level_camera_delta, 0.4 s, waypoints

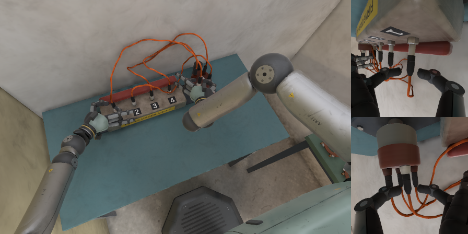R 146 773 529, 1 34 94, -100 -4 3, 29, tips 0 -24 129, 23 102 129, 0 22 130, -23 100 131. L -221 793 403, 40 32 86, -91 0 42, 29, tips 0 24 129, 23 -102 129, 0 -23 130, -23 -98 134. Base. Camera 927, 5 91 41, 100 -5 0

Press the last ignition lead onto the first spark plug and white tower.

R504478463489489499501t500500500i500500500m500500500r500503497 L488486465500518500501t500500500i500499499m500500500r500495495 B500500500
